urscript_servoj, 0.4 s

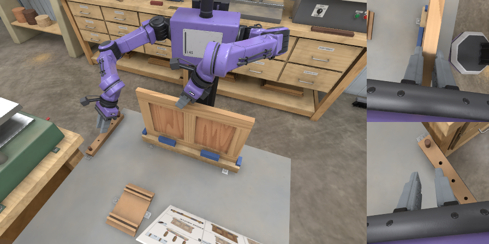R joints 75 49 110 88 15 108 34, 646 -336 121, 41 -32 -86, -56 -83 4, 26. L joints 116 14 77 53 106 103 -91, 595 12 311, -6 -47 -88, -99 13 0, 20. Torso joints 690. Base. Camera 1030 128 752, -61 -16 -78, -24 97 -1
servoj([1.3021, 0.8488, 1.9238, 1.5320, 0.2648, 1.8860, 0.5869]) # right
rq_move(185) # right
servoj([2.0182, 0.2497, 1.3448, 0.9231, 1.8472, 1.7903, -1.5800]) # left
rq_move(202) # left
set_torso([0.690])
set_base([0.000, 0.000, 0.0000])

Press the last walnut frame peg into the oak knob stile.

servoj([1.2703, 0.7324, 1.9727, 1.1844, 0.3458, 1.7047, 0.5414]) # right
servoj([2.0190, 0.2509, 1.3447, 0.9259, 1.8470, 1.7894, -1.5764]) # left
rq_move(254) # left
set_base([0.000, 0.000, -0.0001])
